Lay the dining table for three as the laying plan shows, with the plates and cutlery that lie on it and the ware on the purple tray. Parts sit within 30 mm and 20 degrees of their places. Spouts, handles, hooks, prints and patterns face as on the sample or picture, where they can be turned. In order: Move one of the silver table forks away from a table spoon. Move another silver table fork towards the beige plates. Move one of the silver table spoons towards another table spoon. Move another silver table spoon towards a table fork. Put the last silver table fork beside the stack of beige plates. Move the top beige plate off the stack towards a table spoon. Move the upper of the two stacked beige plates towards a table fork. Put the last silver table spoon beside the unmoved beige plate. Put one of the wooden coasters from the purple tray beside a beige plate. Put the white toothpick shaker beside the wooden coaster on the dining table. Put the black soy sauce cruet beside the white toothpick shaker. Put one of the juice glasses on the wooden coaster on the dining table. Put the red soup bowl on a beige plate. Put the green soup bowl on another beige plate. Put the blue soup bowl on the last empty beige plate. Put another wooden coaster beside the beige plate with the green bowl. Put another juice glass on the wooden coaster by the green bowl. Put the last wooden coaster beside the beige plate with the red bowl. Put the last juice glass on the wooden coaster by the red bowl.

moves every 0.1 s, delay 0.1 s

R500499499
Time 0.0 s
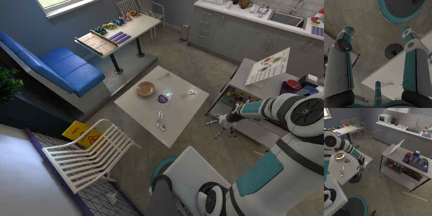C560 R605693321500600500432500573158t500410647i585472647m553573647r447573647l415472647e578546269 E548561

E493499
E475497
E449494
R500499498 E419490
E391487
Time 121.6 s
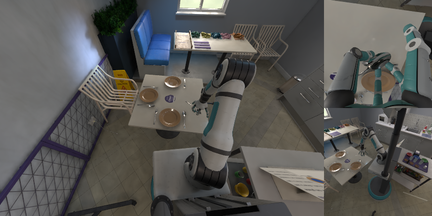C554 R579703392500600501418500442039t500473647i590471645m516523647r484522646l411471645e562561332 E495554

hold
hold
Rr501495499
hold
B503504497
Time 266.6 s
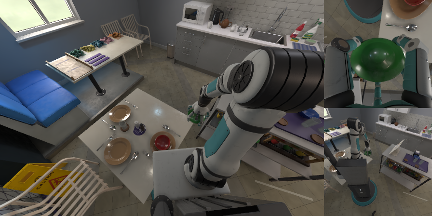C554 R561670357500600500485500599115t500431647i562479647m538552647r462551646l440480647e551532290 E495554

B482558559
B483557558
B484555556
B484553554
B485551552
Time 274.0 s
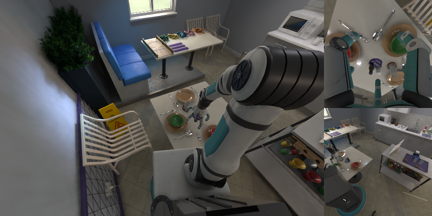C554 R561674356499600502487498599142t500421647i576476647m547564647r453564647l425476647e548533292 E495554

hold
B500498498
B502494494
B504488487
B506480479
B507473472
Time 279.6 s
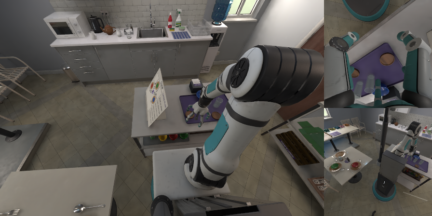C554 R563674361500600502487498599141t500422647i575476647m546563647r453564647l426476647e549534296 E495554

R522500544t500502500i497501500m498497500r502498500l503501500
R522499545t500497499i503499499m502503499r498502499l497499499
R522499545t500498500
R523499544501501500500
R523500544
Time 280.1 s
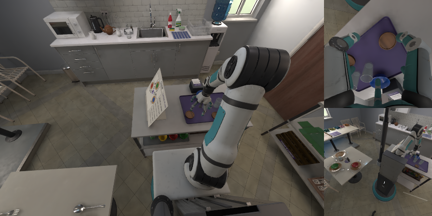C554 R574674385499600502488498599137t500423647i573476647m545562647r455562647l428477647e555542312 E495554

R522499544
R522499545502501500500
R522499545
R522499544
R522499544
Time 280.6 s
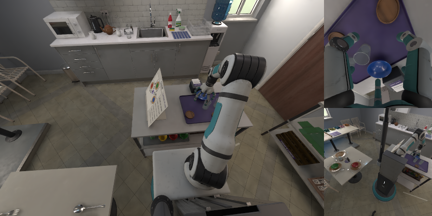C554 R586674410499600504489496599139t500423647i574476647m545563646r454562647l427476646e561555327 E495554

R521500543502501499500
R520499540
R516498532
R512499523
R506499512
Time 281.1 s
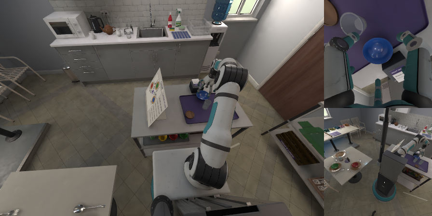C554 R597674432499600504490496599139t500423647i574476647m545563646r454562647l427476646e567573340 E495554

hold
hold
hold
R500509499
R501520500
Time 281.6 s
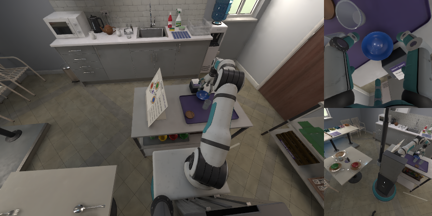C554 R598674436500600505490495599139t500423647i574476647m545563646r454562647l427476646e568577342 E495554

R501531499
R501536499
R501538499
R501534499
R500527498
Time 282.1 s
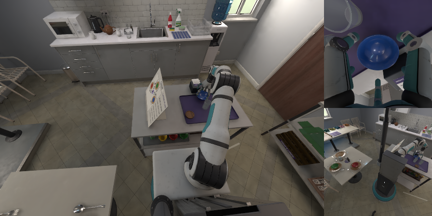C554 R599691436500600505490495599139t500423647i574476647m545563646r454562647l427476646e569585345 E495554

R500519499
R500509499
hold
hold
hold
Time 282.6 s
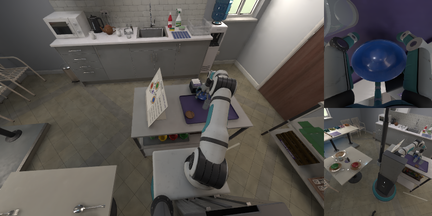C554 R599700436500600505490495599139t500423647i574476647m545563646r454562647l427476646e570591347 E495554

R499499499
hold
R498499499
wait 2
R500499498
hold
Rt500505500i496501500m498497500r502498500l504501500
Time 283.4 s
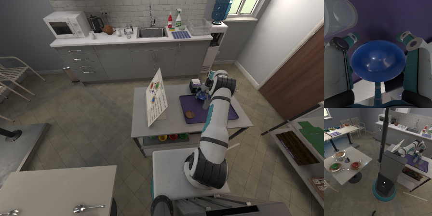C554 R599700436500600505490495599139t500423647i574476647m545563646r454562647l427476646e569590347 E495554

Rt500509500i493502500m496494500r504495500l507502500
Rt500511500i491503500m494491500r506492500l510503500
Rt500509500i490503500m493491500r507491500l510503500
Ri489504500m493491500r507491500l511504500
Rt500504500i489504500m500500501r500501500l511504500
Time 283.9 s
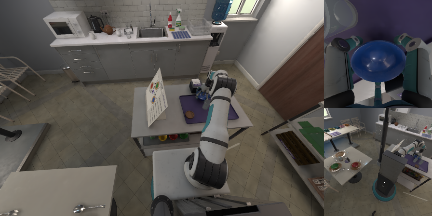C554 R599700436500600505490495599119t500434647i565479646m540555646r460555647l436479646e569590347 E495554

Rt500494500i498501500m498497500r502498500l502501500
Rt500499500i494502500m493491500r506492500l508502500
Rt500505501i488503500m489485500r510485500l513503500
Rt500508500i485505499m489486499r510486499l516505499
R500492499i485506499l516507499
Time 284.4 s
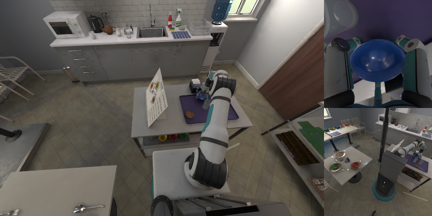C554 R599700436500600505490495599115t500432647i560480647m538551647r462552647l440480646e569590347 E495554

R500480499m490488499
R500466499
R500455499
R501451495
R502451488500501500500
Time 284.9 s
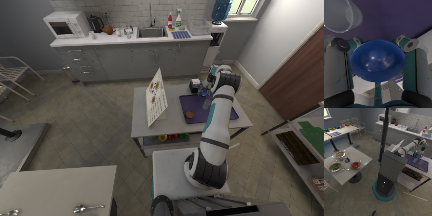C554 R599685436500600506490494599114t500433647i559480646m538551646r462552646l440480646e569583344 E495554

R505460476
R508474462500501500500
R510487453500501501500
R512494451500501501500
R512498451499502500500
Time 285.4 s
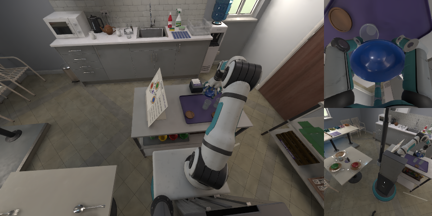C554 R603671418499600506492494600114t500433647i559480646m538551646r462552646l440480646e568563332 E495554

R511499452
R509498458500501500500
R506498468500501500500
R504499480
R502499491
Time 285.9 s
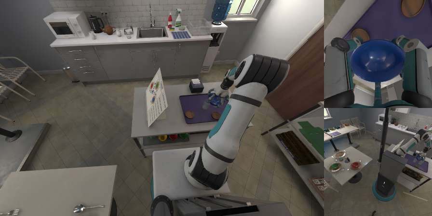C554 R608671398500600506494494600114t500433647i559480646m538551646r462552646l440480646e569551319 E495554

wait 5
R500498499
hold
hold
B498501500
B494505501
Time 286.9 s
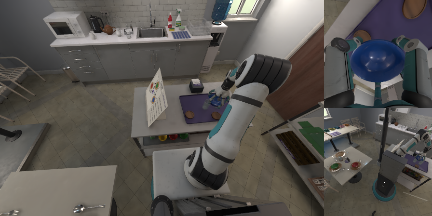C554 R609671396500600506495494600114t500433647i559480646m538551646r462552646l440480646e569550318 E495554

B488510502
B482516503
B476521503
B471525504
B466529505
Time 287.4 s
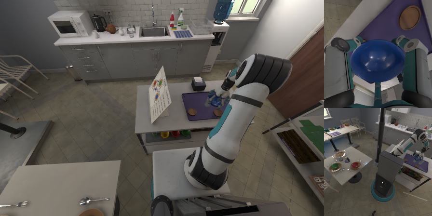C554 R608671395500600506495494600114t500433647i559480646m538551646r462552646l440480646e570550319 E495554

B461533506
B458536506
B455539507
B453541507
B451542507
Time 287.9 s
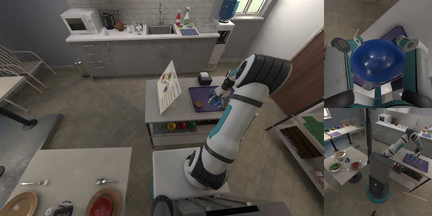C554 R609671395500600506495494600114t500433647i559480646m538551646r462552646l440480646e569550318 E495554

B450542507
B450542508
B451542508
B453540507
B455538506
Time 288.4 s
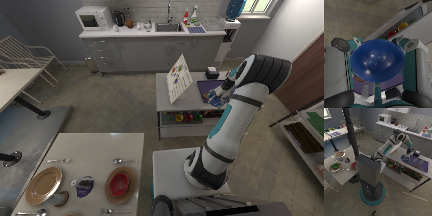C554 R609671396500600506495494600114t500433647i559480646m538551646r462552646l440480646e571550321 E495554

B458536506
B462533506
B467528505
B472524504
B477520503
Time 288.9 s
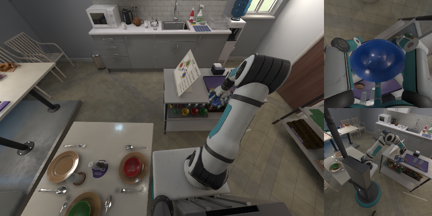C554 R609670396500600506495494600114t500433647i559480646m538551646r462552646l440480646e571550320 E495554

R501499500 B483515503
B489509502
B495504501
B498504504
B498508514
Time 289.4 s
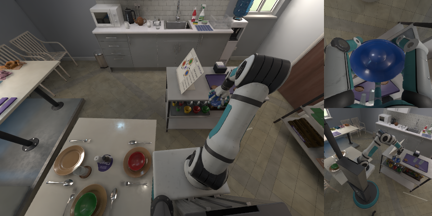C554 R609670396500600506495494600114t500433647i559480646m538551646r462552646l440480646e570550319 E495554

B496515526
B493522538
B490528548
B488532556
B487536563
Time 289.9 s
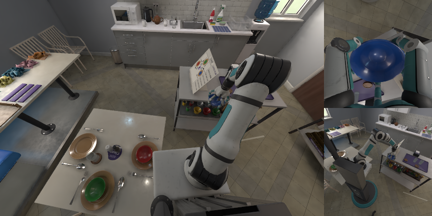C554 R608671396500600506494494600114t500433647i559480646m538551646r462552646l440480646e572550318 E495554

B486539570
B484542574
B484543577
B484543577
Rm491487499r509489500l516506499 B484542575
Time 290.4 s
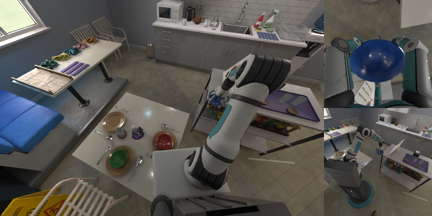C554 R609671396500600505495494600114t500433647i559480646m538551646r462552646l440480646e574550318 E495554

B485540571
B486537567
B488533560
B490529551
B492523541
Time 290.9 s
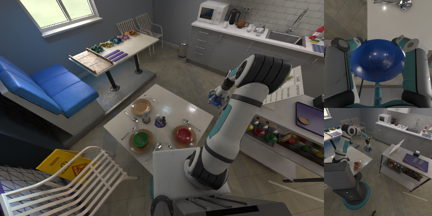C554 R609670396500600506495495600114t500433647i559480646m538551646r462552647l440480646e573550318 E495554

B494517531
B497511520
B499505509
B501503509
B502507520
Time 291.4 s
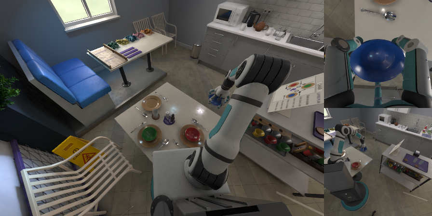C554 R609671396500600506495494600114t500433647i559480646m538551646r462552647l440480646e570550318 E495554

B504513535
B505518548
B505521558
B505524566
B506525571
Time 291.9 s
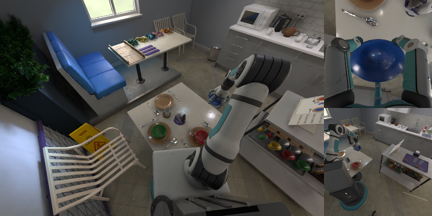C554 R608671396500600506494494600114t500433647i559480646m538551646r462552647l440480646e569550318 E495554

B506526572
B505525569
B505523563
B505519555
B504515544
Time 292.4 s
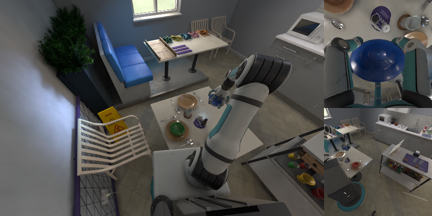C554 R609670396500600505495495600114t500433647i559480646m538551646r462552647l440480646e572550317 E495554

B502510530
B501505515
hold
hold
hold
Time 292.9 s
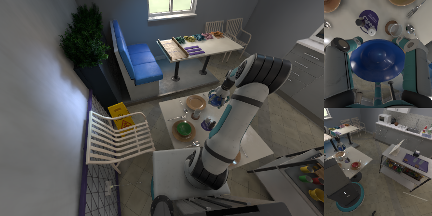C554 R609670396500600506495494600114t500433647i559480646m538551646r462552647l440480646e570550318 E495554

hold
hold
R496505507
R492513517
R489521526
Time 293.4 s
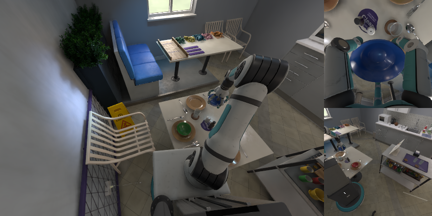C554 R608673398500600506495494600114t500433647i559480646m538551646r462552647l440480646e569551320 E495554

R486526532500499500500t500507501i486507499m490488499r508488499l516505499
R485528534
R485528535
R485528535501499500500
R485528535
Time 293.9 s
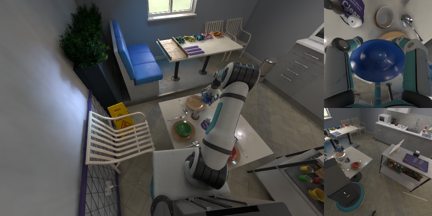C554 R601686414500600505494495600114t500433647i560480646m538551646r462551646l440480646e569566334 E495554

R485528536
R485528535
R486530533
R488531528501499500500
R492533518
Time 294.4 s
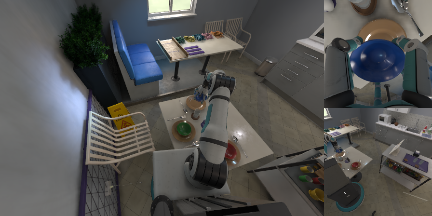C554 R592705436499600505493495600114t500433647i560480646m538551646r462551646l440480646e567588347 E495554

R496533509
R498530503
R499526500
R500519498
R500512499
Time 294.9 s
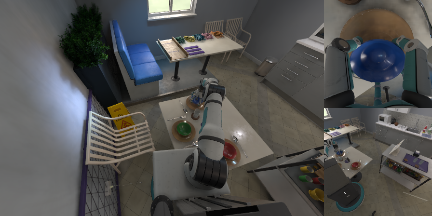C554 R590722439499600505492495600114t500433647i560480646m538551646r462551646l440480646e566607351 E495554

R500504499i486505499m492487499r510489500l516506499
R500500499
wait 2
Rt500506501i489504500m493491500r506491500l512504500
Rt500502500i496502500m498497500r502497500l504501500
Rt500499500i501500500m500501500r500501500l499500500
hold
Rt500499500m501500500r500501500
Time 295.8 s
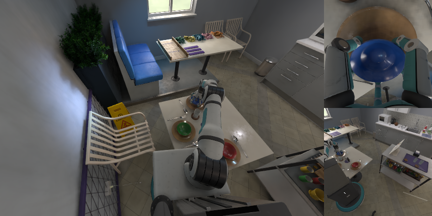C554 R591725440499600506492494600118t500431647i561479646m539552646r462553647l439480647e567609352 E495554

Rt500499500i501500500l499500500
Rt500497500i503499500m501502500r498502500l497499500
Rt500494500i509497500m504506500r495505500l492497500
Rt500492500i511497500m506510500r493509500l490497500
Rt500496500i508498500m504507500r495506500
Rr498503500
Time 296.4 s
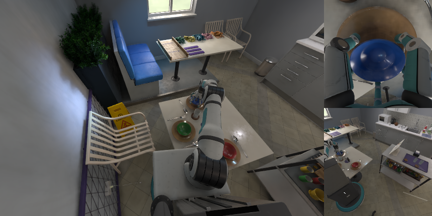C554 R591725440499600506492494600131t500425647i569477647m543558647r457559647l432477647e567609352 E495554

hold
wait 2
R500497499
R500488499
R500476498
R500464497
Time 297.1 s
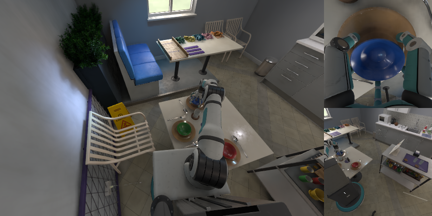C554 R591724440499600506492494600136t500424647i572476647m545561647r455561647l428476647e567608352 E495554

R502457494499499500500
R507458483499497500500
R511463472499494500500
R513467465499493500500
R514469463498493500500
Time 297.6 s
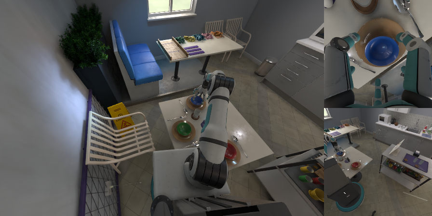C554 R593703433499600505487495599136t500424647i572476647m545561647r455561647l428476647e567587346 E495554

R514471462498493500500
R515471462498493499500
R515471462498493499500
R515471462498492500500
R514472463498492500500
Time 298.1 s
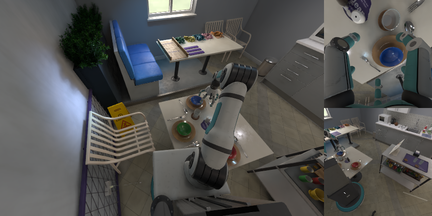C554 R601687413500600503474497597136t500424647i572476647m545561647r455561647l428476647e569566333 E495554

R513474466498493500500
R511479473498495500500
R507485480499497500500
R504492489
hold
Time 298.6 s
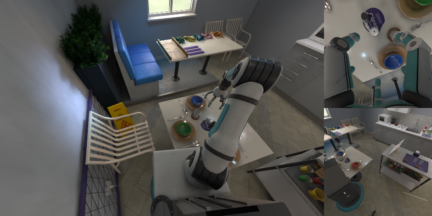C554 R608675397500600501463499593136t500424647i572476647m545561647r455561647l428476647e570554322 E495554

hold
hold
hold
B499499496
B498498489
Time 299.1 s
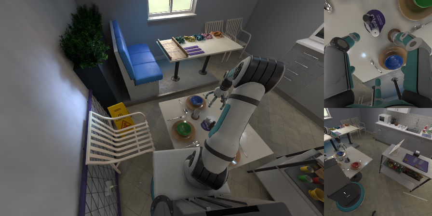C554 R608674396500600500463500593136t500424647i572476647m545561647r455561647l428476647e570553321 E495554

B496496481
R500499499500499500500 B495494473
B494493465
R501499499500500500500 B492492457
B491490451
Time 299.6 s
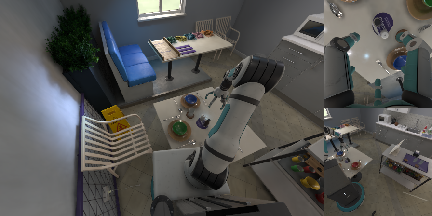C554 R608674396500600500462500593136t500424647i572476647m545561647r455561647l428476647e572553321 E495554

B490489445
B489488439
B487488433
B486487429
B486486426
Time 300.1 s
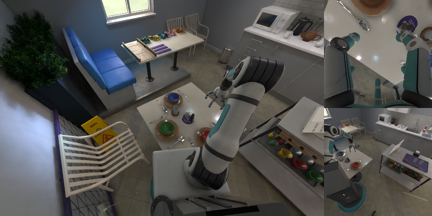C554 R608674396500600500463500593136t500424647i572476647m545561647r455561647l428476647e570553321 E495554

B486485423
B485485420
B484485418
B484485417
B484485418
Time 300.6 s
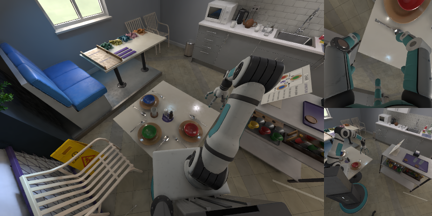C554 R608674396500600500463500593136t500424647i572476647m545561647r455561647l428476647e573553319 E495554

B485485419
B485485420
B486485422
R499499499 B486486426
B487487431
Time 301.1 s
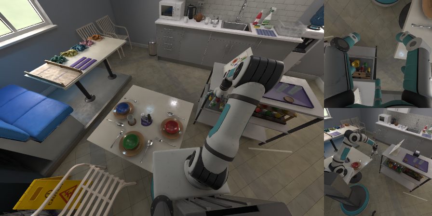C554 R608674396500600500463500593136t500424647i572476647m545561647r455561647l428476647e573553320 E495554

B488488435
B489489440
B490489446
B491490452
B492492459
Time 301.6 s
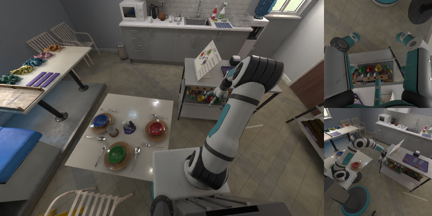C554 R608674396500600500463500593136t500424647i572476647m545561647r455561647l428476647e570553322 E495554

B494494467
B496495475
B497497482
B498498490
B500499497
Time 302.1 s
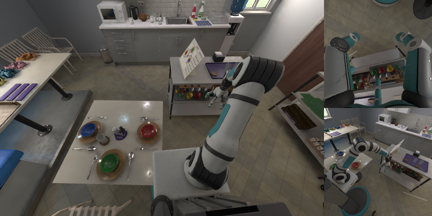C554 R608674396500600500463500593136t500424647i572476647m545561647r455561647l428476647e570554321 E495554

B504498500
B509496500
B514494500
B519492500
B523489500
